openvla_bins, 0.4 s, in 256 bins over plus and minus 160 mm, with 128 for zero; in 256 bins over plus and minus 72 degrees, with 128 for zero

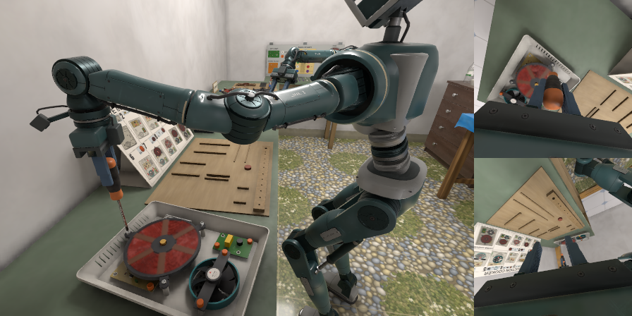R 178 -290 1080, -40 90 -19, 83 26 -50, 46. L -278 38 523, 1 88 47, -12 -47 87, 29. Base. Camera 1275, -1 -88 -47

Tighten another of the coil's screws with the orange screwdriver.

128 128 128 128 128 128 108 128 128 127 127 71 98 37 128 128 128
